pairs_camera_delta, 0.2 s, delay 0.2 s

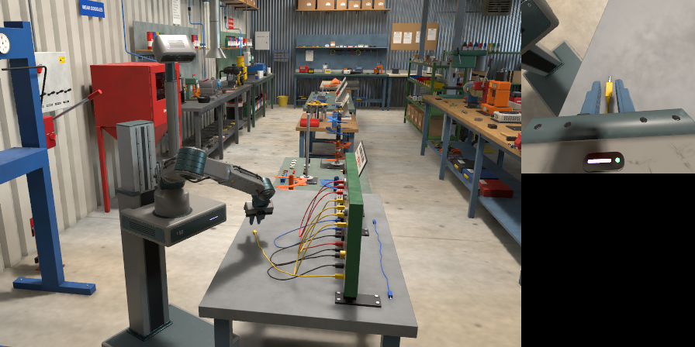R -23 201 1889, -17 64 75, 96 -8 28, 22. Base. Camera 773, 0 -96 -28

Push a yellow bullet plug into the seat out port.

position x=+0 y=+18 z=+4 rotation rx=+0.0 ry=+5.5 rz=+1.6 | base forward=+0 left=+0 turn_left=+0.0
